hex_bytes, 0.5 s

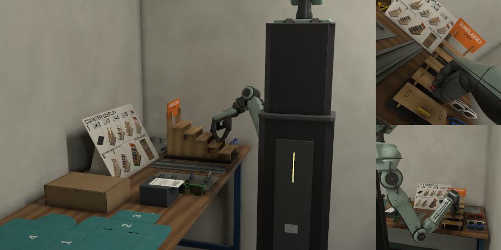R 151 559 2261, -9 100 3, -96 -9 28, 1, tips 20 45 148, 31 66 150, 9 65 150, -13 52 67. Base. Camera 656, 0 21 98, 100 1 0

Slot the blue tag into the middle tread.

8288097B7800800800E0A7F27C580680085880180086C8008017D4881800800800
